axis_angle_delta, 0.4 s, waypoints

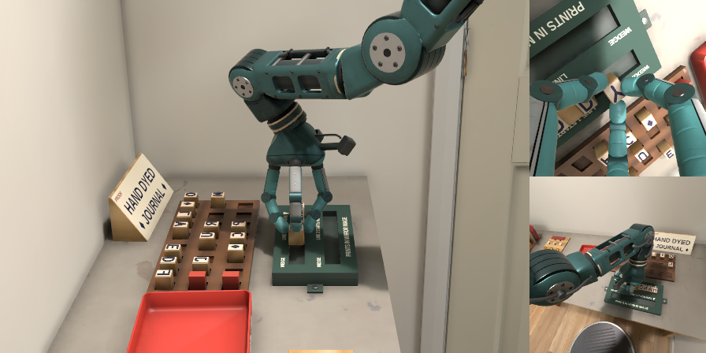R 293 -302 67, 16 38 -91, 98 8 21, 19, tips 0 -21 152, 11 6 150, -18 10 153. Camera 713 736 601, -31 -87 -37, -94 35 -3

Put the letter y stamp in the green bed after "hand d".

position: -0.5 -0.2 -1.0; rotation: -0.37 -0.93 0.05 10.8; gripper: 0.5; thumb: 0.0 0.6 -0.2; index: 0.0 0.0 0.0; middle: 0.8 -0.5 -0.3
